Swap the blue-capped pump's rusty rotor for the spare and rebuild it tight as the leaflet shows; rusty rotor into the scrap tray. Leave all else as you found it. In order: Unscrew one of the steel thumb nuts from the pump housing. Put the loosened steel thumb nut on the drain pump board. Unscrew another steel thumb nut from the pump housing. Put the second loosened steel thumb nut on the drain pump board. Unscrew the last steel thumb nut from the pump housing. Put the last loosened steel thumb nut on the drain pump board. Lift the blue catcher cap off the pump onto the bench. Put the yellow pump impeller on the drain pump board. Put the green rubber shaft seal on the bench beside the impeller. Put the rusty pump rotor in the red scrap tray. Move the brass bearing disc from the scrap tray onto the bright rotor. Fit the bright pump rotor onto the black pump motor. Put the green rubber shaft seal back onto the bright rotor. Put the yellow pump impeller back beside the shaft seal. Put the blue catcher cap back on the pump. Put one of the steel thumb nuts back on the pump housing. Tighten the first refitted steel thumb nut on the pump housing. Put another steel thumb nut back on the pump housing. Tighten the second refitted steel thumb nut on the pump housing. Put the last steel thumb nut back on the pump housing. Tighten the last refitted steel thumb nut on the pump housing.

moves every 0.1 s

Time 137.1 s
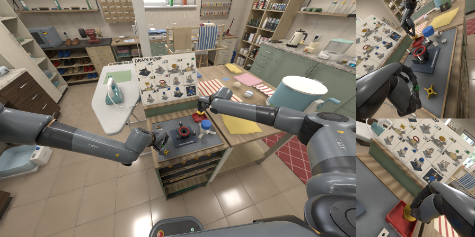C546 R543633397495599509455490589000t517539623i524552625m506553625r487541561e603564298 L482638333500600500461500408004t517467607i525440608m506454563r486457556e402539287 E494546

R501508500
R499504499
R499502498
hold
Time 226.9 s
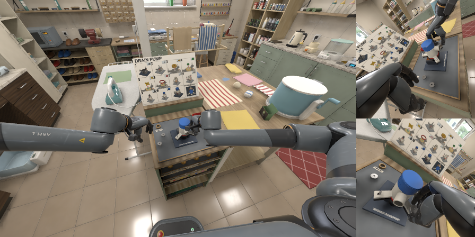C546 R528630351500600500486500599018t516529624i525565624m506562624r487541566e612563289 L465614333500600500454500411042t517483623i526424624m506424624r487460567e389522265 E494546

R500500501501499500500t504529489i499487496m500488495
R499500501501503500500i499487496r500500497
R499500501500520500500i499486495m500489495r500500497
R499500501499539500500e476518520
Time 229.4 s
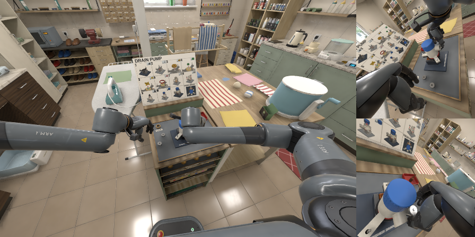C546 R527627351500600500555500583042t517518623i526576625m506576624r487540565e598574299 L466615334500600500455500411037t517480623i526426624m506426624r487460567e389523266 E494546

R506481502500493500500t500484500i502516500m500516500e511485497 L511518521500494500500t500493499i500503500m500503499r500500499
R512486504500486500500e520482490 L518526530500492500500t500502500i500500501m500499500r500500501
R520491507500478500500e529478481 L522531535500490500500r500500501
R525494509500471500500e536474472 L523532536501489500500i500499500r500500501
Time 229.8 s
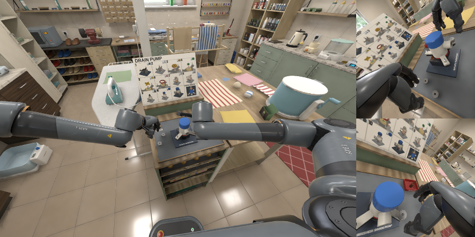C546 R534621353501600500533500595069t516504624i527590625m506590625r487540567e607566294 L473627347500600499467499406037t517480623i526426625m506426624r487460567e398530280 E494546

R527495509500468501500e535472467 L522530535501490500500
R527494509500467501500e531472465 L520528532501491500500
R527494509500466500500e524470469 L514521524501493500500
R527494510500466500500 L509512514501495500500
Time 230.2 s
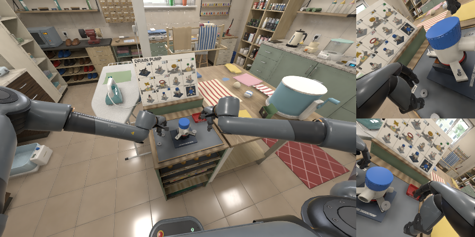C546 R545619357501600499482501598070t516503624i527590625m506590625r487540567e619554280 L481637359500600499478499402038t517481623i526426625m506426624r487460567e409540293 E494546

R527494510500467501500 L503505506
R527493510500468501500 L500501502
R526494509501469501500
R524495509501471501500
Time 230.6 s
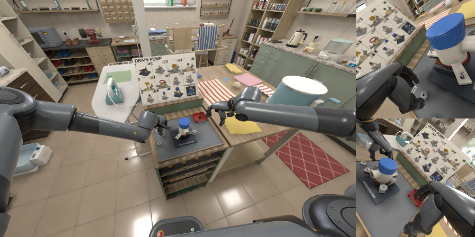C546 R557617361500600500439500580070t516503624i527590625m506590625r487540567e623544273 L481638360500600500480500402038t517481623i526426625m506426624r487460567e411542294 E494546

R525495510500471500500
R524494510500471500500
R518495507500474500500
R512496504500482500500
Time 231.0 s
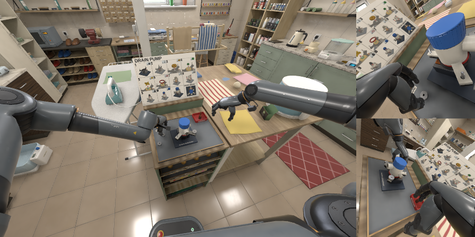C546 R566614365500600500414500550070t516503624i527590625m506590625r487540567e622543275 L481638360500600500480500402038t517481623i526426625m506426624r487460567e411542294 E494546

R507498502500490500500
hold
hold
hold
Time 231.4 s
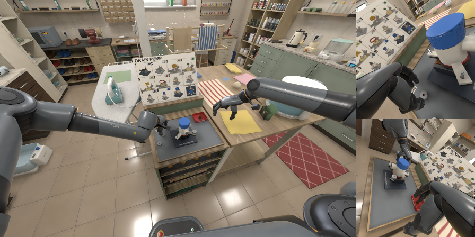C546 R567614365500600501411500545070t516503624i527590625m506590625r487540567e621544277 L481638360500600500480500402038t517481623i526426625m506426624r487460567e411542294 E494546

L500509499
L500518498t500496500i500502500m500502500r500500499
L500520498t500499500i500501500m500501500
L500516499t500496500i500502500m500502500
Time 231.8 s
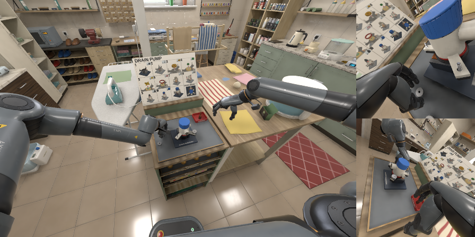C546 R567614365500600500411500545070t516503624i527590625m506590625r487540567e621544277 L481645359500600500480500402035t517479623i526427625m506427624r487460566e411547294 E494546

L500511500t500501500i500499500m500500501
L500507500m500500501
L500504499i500499500m500499500
hold
